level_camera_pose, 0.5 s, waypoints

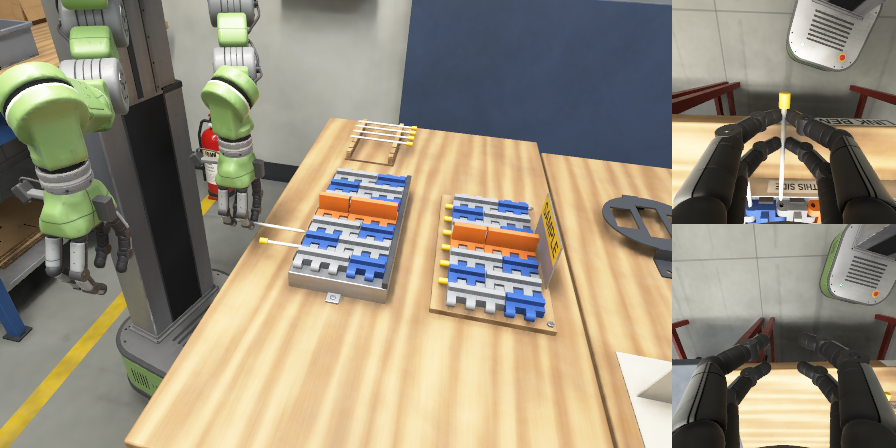R -329 462 517, 0 100 0, 24 0 97, 31, tips 19 -24 147, 18 24 147, -18 23 147, -18 -24 146. L -168 537 768, 0 100 0, 23 0 97, 2, tips 19 8 146, 18 -9 146, -18 -9 147, -18 8 147. Base. Camera 1434, 2 58 82, 100 -3 0
R418616379500600500524500597031t500500500i500500500m500500500r500500500 L458634442500600500523500597002t500500500i500500500m500500500r500500500 B500500500

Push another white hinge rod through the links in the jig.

R418616379500600500524500597030i500499500r500501500 L463634441500600500522500598000t500495498i500507497m500508496r500492497
